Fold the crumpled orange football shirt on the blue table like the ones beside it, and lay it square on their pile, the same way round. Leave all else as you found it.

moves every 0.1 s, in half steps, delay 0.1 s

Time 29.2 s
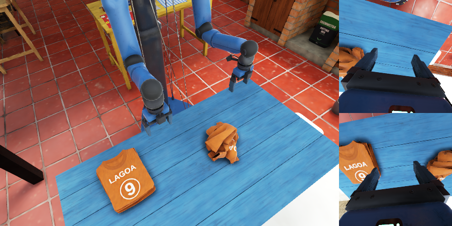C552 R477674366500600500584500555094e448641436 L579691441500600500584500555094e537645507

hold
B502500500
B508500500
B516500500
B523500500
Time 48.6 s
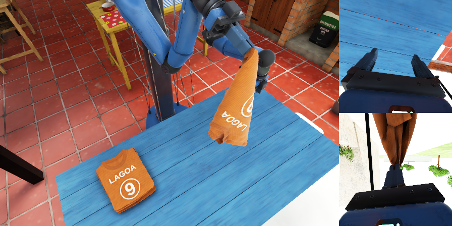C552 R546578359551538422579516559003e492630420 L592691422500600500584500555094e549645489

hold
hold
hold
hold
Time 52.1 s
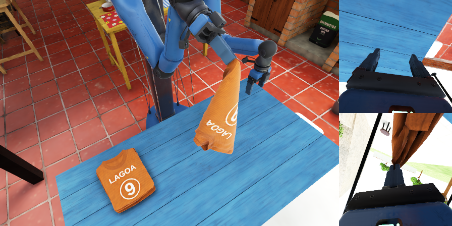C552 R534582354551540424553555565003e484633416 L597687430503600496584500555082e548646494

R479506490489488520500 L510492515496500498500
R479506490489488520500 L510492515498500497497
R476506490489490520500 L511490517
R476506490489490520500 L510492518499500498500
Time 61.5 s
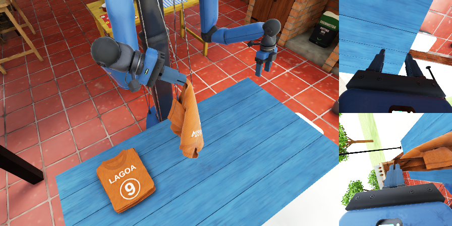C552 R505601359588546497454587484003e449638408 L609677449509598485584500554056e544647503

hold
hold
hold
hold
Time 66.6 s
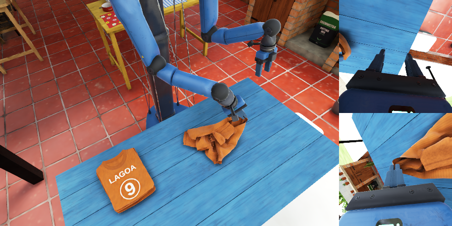C552 R580697394561580504423560478003e477641432 L609677449509598485584500554056e544647503

R540536519
R538534517499502503500
R540534519
R540534519499500503500
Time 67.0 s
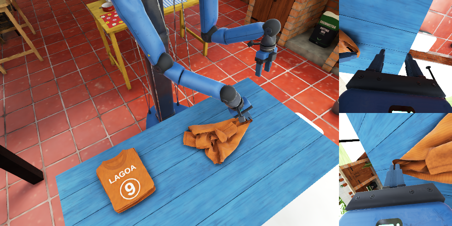C552 R587704397559581503422558478003e483638431 L609677449509598485584500554056e544647503

R540532519
R540532516499500503500
R537530516
R521516510
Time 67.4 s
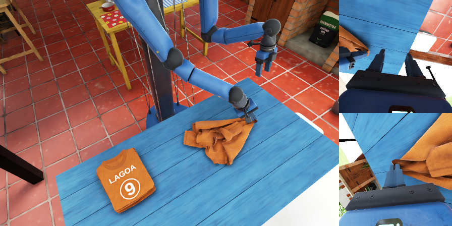C552 R597711401558582503421557478003e496631428 L609677449509598485584500554056e544647503

R505506504
hold
hold
hold
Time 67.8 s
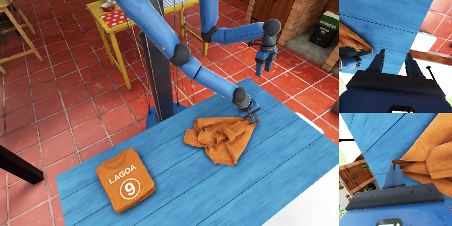C552 R600714402557582503420557478003e501626427 L609677449509598485584500554056e544647503

hold
hold
R500500500501500502511
hold
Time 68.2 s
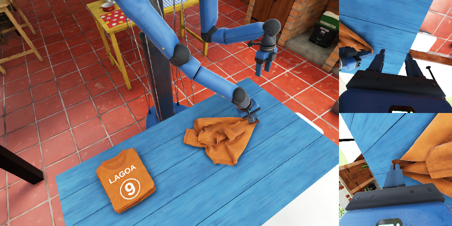C552 R599714402557582503421557478003e501626427 L609677449509598485584500554056e544647503

R500498500
hold
R500498500500500500513
hold
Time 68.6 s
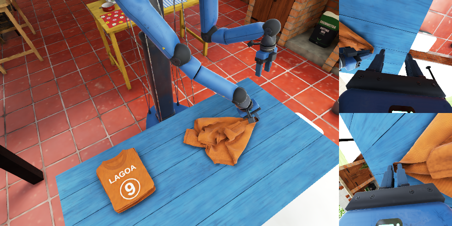C552 R599714402557582503420556478020e502626427 L609677449509598485584500554056e544647503

hold
hold
R498500501499500498513
hold
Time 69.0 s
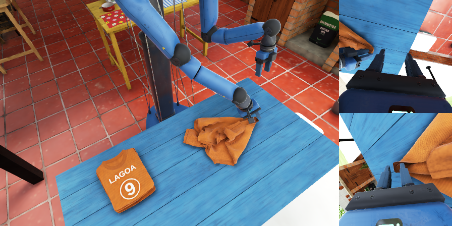C552 R599714402557582503420556478040e501626427 L609677449509598485584500554056e544647503

hold
hold
R500498500
R497492499
R493484500
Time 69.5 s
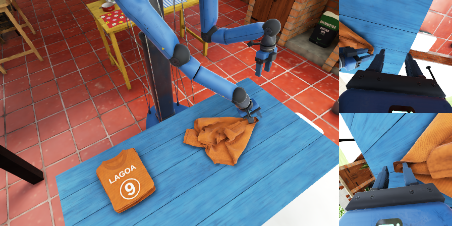C552 R599713402557582503420557478040e501627427 L609677449509598485584500554056e544647503

R487476499
R484468499
R483460500
R480454499
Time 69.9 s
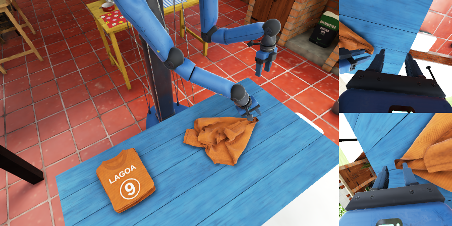C552 R596707402557582503420557478040e494632429 L609677449509598485584500554056e544647503

R477450499
R481460501
R491482501
hold
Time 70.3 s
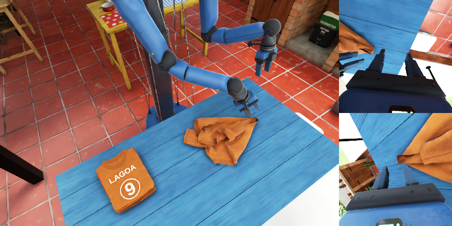C552 R592698402557582503420557478040e486637432 L609677449509598485584500554056e544647503

hold
hold
hold
R487490492503510505500
